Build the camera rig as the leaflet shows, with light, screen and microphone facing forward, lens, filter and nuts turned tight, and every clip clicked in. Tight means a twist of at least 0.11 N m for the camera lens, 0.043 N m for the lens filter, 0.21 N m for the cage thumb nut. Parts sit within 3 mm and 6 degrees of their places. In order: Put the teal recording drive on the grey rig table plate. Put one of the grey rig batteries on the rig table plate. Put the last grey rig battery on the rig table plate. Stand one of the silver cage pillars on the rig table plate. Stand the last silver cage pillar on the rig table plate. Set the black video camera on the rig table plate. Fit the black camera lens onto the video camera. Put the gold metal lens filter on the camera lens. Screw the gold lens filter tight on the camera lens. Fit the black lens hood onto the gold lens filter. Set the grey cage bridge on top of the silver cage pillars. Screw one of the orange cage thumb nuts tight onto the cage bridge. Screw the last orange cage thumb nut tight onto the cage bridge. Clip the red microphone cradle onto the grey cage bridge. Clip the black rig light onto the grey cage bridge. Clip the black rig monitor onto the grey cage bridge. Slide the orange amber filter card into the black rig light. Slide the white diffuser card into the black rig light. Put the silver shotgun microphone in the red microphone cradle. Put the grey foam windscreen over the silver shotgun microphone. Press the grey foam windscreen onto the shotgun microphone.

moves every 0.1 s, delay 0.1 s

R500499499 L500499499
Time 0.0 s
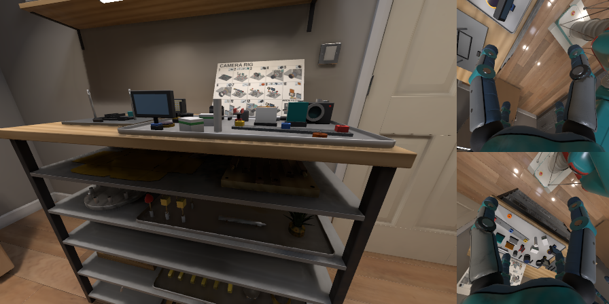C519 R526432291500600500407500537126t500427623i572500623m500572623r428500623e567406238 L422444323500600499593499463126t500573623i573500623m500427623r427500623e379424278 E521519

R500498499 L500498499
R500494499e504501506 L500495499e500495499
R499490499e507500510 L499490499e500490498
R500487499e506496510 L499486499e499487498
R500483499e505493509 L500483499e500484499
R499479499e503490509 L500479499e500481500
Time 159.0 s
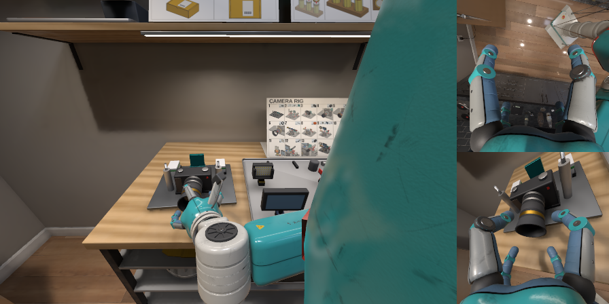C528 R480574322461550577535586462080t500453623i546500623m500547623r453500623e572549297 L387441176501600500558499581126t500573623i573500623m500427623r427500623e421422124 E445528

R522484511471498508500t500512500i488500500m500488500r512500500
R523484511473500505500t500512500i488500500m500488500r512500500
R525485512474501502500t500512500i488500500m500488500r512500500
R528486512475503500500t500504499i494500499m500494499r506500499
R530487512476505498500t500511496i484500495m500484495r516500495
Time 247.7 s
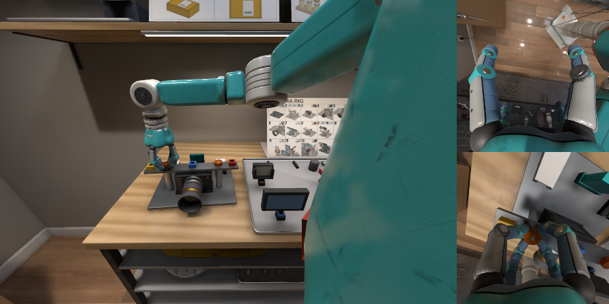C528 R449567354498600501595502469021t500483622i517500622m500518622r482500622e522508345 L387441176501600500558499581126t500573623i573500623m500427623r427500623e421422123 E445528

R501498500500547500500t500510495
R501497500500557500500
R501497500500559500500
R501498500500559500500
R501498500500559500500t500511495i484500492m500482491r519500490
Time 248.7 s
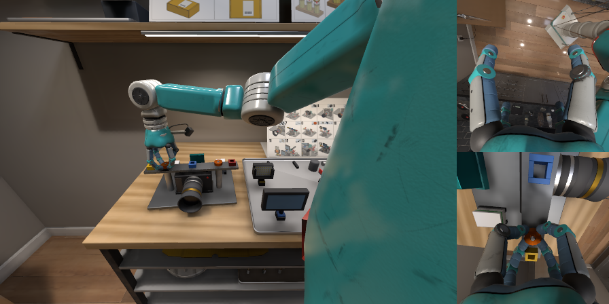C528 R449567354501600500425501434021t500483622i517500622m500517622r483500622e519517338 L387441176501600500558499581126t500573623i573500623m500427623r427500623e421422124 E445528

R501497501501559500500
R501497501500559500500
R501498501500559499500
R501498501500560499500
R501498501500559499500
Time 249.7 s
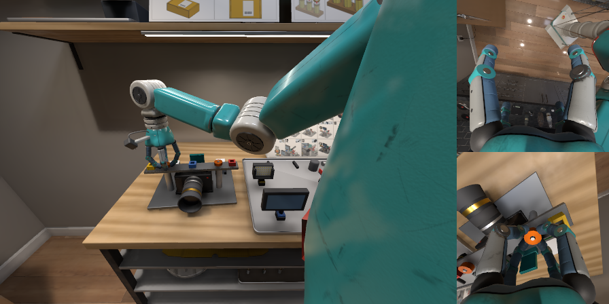C528 R449567354499600498491502600020t500483622i517500622m500517622r483500622e514528326 L387441176501600500558499581126t500573623i573500623m500427623r427500623e421422123 E445528

R501498500500555499500
R501498500500539499500
R501498500500520500500t500516491m500479487
R501498500500510500500
R501498500500508500500
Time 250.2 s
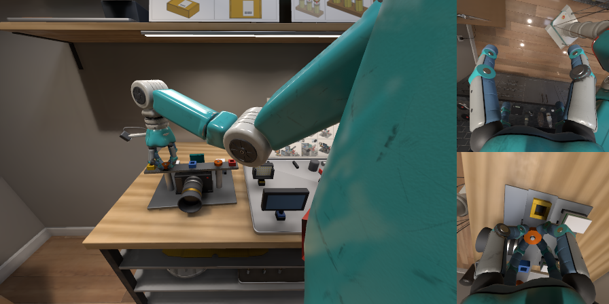C528 R449567354499600498549502587020t500483622i517500622m500516622r484500622e512530321 L387441176501600500558499581126t500573623i573500623m500427623r427500623e421422123 E445528

R501498500500509500500
R501498500500509500500
R501498500500509500500
R501498500500509500500
R501499500500499500500
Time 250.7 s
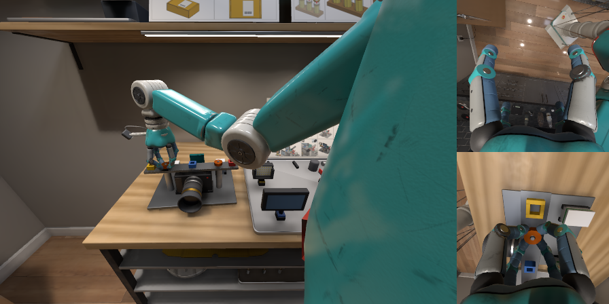C528 R449567354498600499562502579020t500483622i517500622m500516622r484500622e511531320 L387441176501600500558499581126t500573623i573500623m500427623r427500623e421422123 E445528

R501499500500495500500
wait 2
Ri477499487r522499487
Rt500512493i482499490m500484491r517499490
Rt500504498i494500497m500494497r506500497
Rt500499500i501500500m500501500r499500500
Rt500498500i502500500m500502500r498500500
Rt500497500i503500500m500503500r497500500
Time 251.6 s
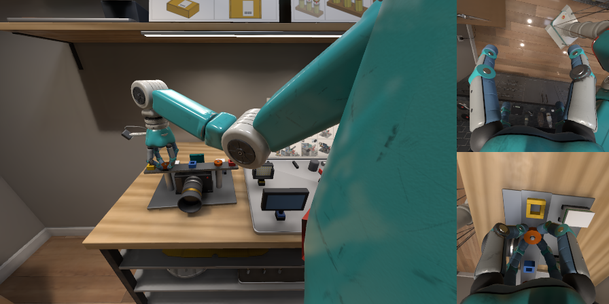C528 R449567355499600499558502581024t500480622i519500622m500518622r482500622e511530320 L387441176501600500558499581126t500573623i573500623m500427623r427500623e421422124 E445528

Rt500497500i504500500m500504500r496500500
Rt500495500i505500500m500506500r494500500
Rt500496501i504500501m500505501r495500501
Ri503500501m500504501
Ri502500501
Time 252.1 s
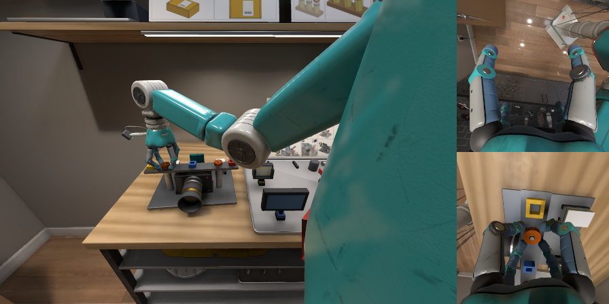C528 R449567355499600499558502581036t500475623i524500623m500524622r476500623e511530320 L387441176501600500558499581126t500573623i573500623m500427623r427500623e421422123 E445528

R500496499m500502501r498500500
R500488499r498500500
R501479500501499501500t500496500i505500500m500505500r495500500
R506478502504496508500t500488500i513500500m500513500r488500500
R513483505508492515500t500487500i513500500m500513500r488500500
R526489511513486520500t500491500
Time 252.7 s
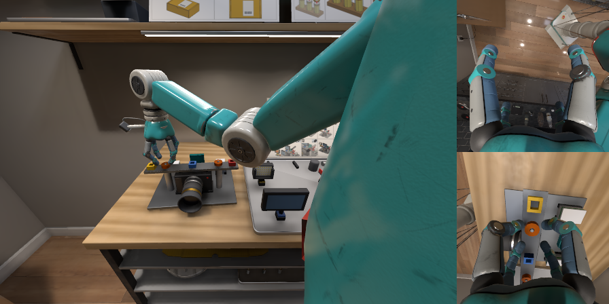C528 R450560355490600503555503584051t500467623i532500623m500532623r468500623e517534321 L387441176501600500558499581126t500573623i573500623m500427623r427500623e422422123 E445528

R539492516517482522500
R551494518519480519500
R558496518519480514500
R562497517517480508500
R565498516515481503500
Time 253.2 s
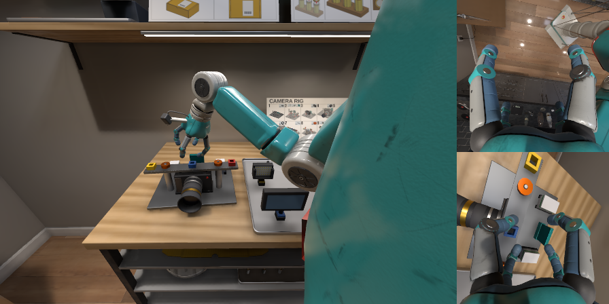C528 R474557365455586523524487596064t500461623i539500623m500539623r462500623e556544317 L387441176501600500558499581126t500573623i573500623m500427623r427500623e421422124 E445528

R566499514513482498500
R566499512511482495500
R566499509508483492500
R567499507506483489500
R566500504503483486500
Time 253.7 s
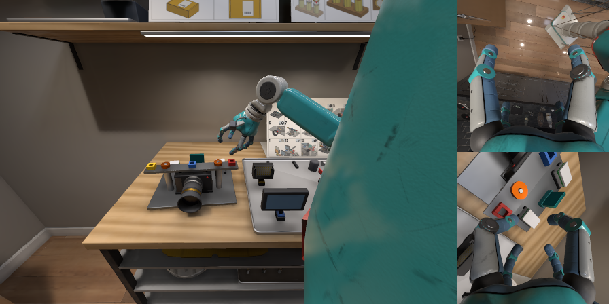C528 R510557371454585525490467594064t500461623i539500623m500539623r462500623e589535313 L387441176501600500558499581126t500573623i573500623m500427623r427500623e421422124 E445528

R567500503501483484500
R566501501500484483500
R565501498499484483500
R566502496497484482500
R566503495495484482500
